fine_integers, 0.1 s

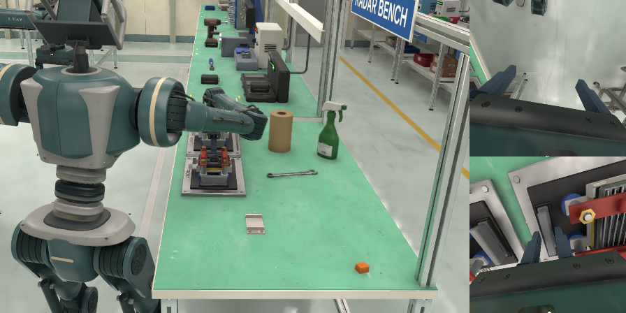R 534 -221 905, 0 0 -100, -97 -26 0, 26. L 328 256 1162, 0 0 -100, 0 100 0, 110. Base. Camera -1142 -662 1619, 90 19 -39, 22 -97 3
53428,-22111,90455,24891,-19161,42,2598,32814,25626,116232,-7,-31411,22,11000,0,0,0

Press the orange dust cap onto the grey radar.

53411,-22207,93655,24870,-19146,35,2598,32807,25630,116235,-7,-31413,21,11000,9,8,1
